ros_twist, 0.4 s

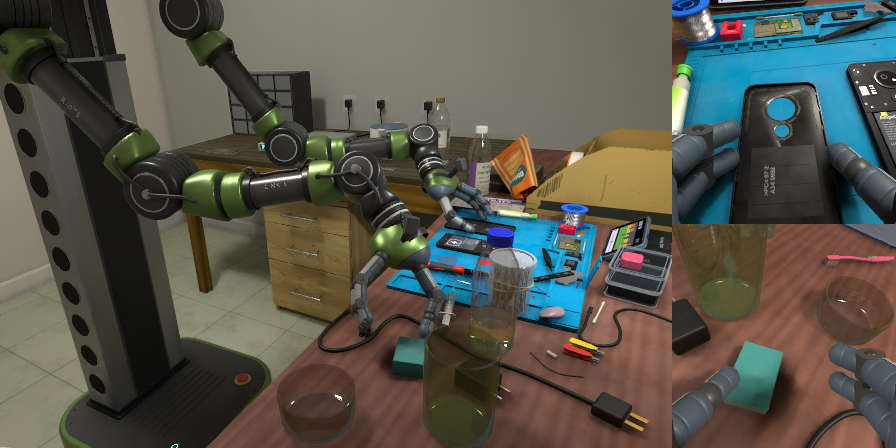R 743 -182 58, 22 -76 -61, -85 -46 26, 66, tips 0 -42 145, 12 41 147, -12 41 147. L 750 327 23, 77 -10 -63, -21 -97 -12, 64, tips 0 41 146, 12 -40 146, -12 -41 146. Camera 933 -690 420, -44 82 -37, 89 46 -4

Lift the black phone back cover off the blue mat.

right_twist: {linear: {x: 0.000, y: 0.000, z: 0.000}, angular: {x: 0.00, y: 0.00, z: 0.00}}
right_gripper: {position: 0.066}
right_thumb: {thumb_x: 0.000, thumb_y: 0.000, thumb_z: 0.000}
right_index: {index_x: 0.000, index_y: 0.000, index_z: 0.000}
right_middle: {middle_x: 0.000, middle_y: 0.000, middle_z: 0.000}
left_twist: {linear: {x: 0.000, y: 0.000, z: 0.000}, angular: {x: 0.00, y: 0.00, z: 0.00}}
left_gripper: {position: 0.063}
left_thumb: {thumb_x: 0.000, thumb_y: 0.000, thumb_z: 0.000}
left_index: {index_x: 0.000, index_y: 0.000, index_z: 0.000}
left_middle: {middle_x: 0.000, middle_y: 0.004, middle_z: 0.002}
